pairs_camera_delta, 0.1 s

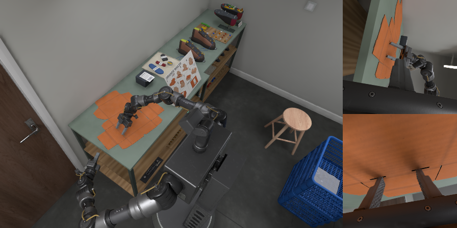R -385 121 1662, -46 79 40, 69 61 -40, 62. L -483 268 1447, 12 -69 71, 16 -70 -70, 0. Base. Camera 1443, 6 -60 -80

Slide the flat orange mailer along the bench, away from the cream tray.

R: position x=+0 y=+1 z=+2 rotation rx=-0.1 ry=+0.2 rz=-0.2 grip=-16 | L: position x=+0 y=+0 z=+1 grip=+1 | base forward=+0 left=+0 turn_left=+0.0
